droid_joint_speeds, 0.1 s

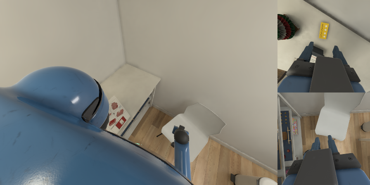R joints -29 -13 118 -18 -78 19, 438 -93 159, 54 -4 -84, 13 -98 14, 30. L joints 95 36 66 -2 -96 15, 24 797 195, -5 11 -99, 94 35 -1, 68. Torso joints 845. Base. Camera 89 43 912, 48 36 -80, 60 -80 0

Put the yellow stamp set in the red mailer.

[0.04, -0.01, 0.00, 0.02, 0.02, -0.03, 0.69, 0.02, 0.15, -1.00, 0.03, 0.79, 0.01, 0.28, 0.001, 0.000, 0.000, 0.00]
